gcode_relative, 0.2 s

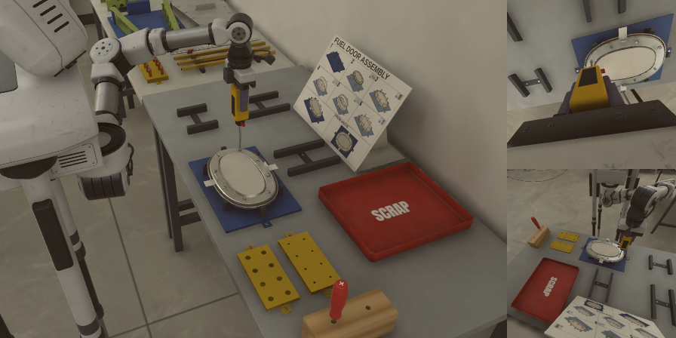R 663 177 1068, -1 0 -100, 0 -100 0, 42. Base. Camera 191 -951 1788, 33 71 -62, 91 -41 1

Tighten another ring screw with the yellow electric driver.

G91 G1 X-1.1 Y-0.4 Z-4.3 A0.0 B0.0 C0.0 S32.0
